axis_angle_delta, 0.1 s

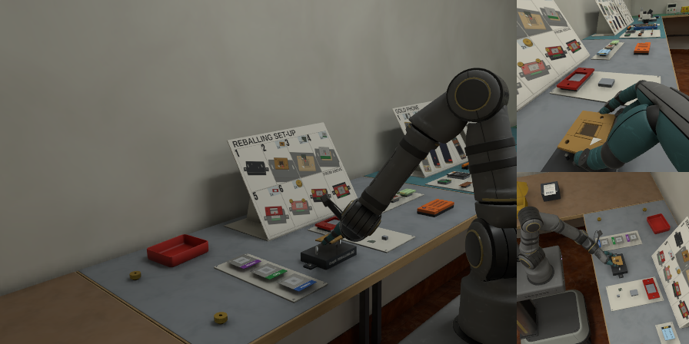R 465 -58 55, 77 -1 -64, -1 -100 1, 36, tips 13 6 105, 13 71 105, 6 38 53. Base. Camera -229 838 487, 71 -67 -23, -69 -72 -5

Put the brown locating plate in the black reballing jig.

position: 0.5 0.3 -1.5; rotation: 0.15 -0.98 0.10 4.9; gripper: 2.0; thumb: 0.1 2.0 -0.2; index: 0.1 -1.9 -0.3; middle: 0.0 0.0 0.0
base: 0.0 0.0 0.0
